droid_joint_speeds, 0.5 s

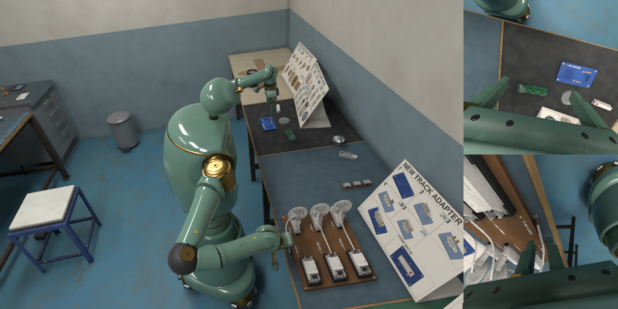R joints 109 119 -128 138 -114 48 97, 303 -358 55, 41 38 -83, -91 14 -39, 21. L joints 55 74 -25 110 148 -149 89, 422 439 214, 0 -1 -100, 0 100 -1, 110. Torso joints 262. Base. Camera 116 -1010 1055, 3 79 -62, 99 -11 -10

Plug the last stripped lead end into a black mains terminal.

[0.02, -0.14, -0.15, -0.05, -0.14, -0.15, 0.21, 0.84, 0.01, 0.00, -0.01, 0.00, 0.00, 0.00, 0.00, 0.00, 0.000, 0.000, 0.000, 0.000]
